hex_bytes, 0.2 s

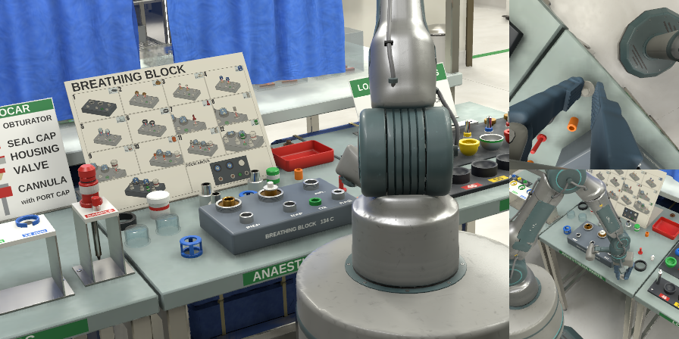R 238 649 1535, 3 100 4, -55 5 -83, 19. Base. Camera 673, -2 34 94, 100 6 0

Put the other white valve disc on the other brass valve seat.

78284969F800800800DBA800800800
